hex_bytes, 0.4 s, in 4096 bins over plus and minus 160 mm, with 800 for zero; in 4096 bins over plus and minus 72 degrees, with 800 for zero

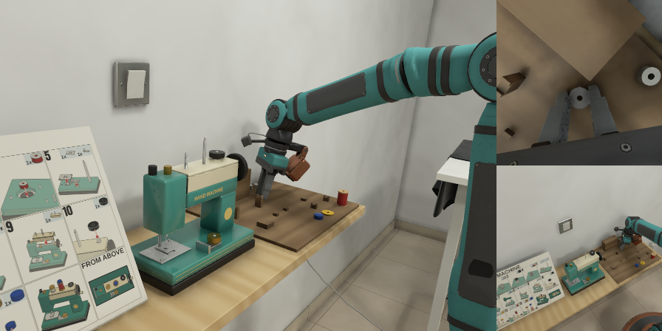R 68 382 1107, -20 98 -7, -33 0 94, 23. Base. Camera 405, 2 27 96, 100 -7 0

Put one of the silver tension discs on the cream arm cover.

8337915B4800800800E17800800800
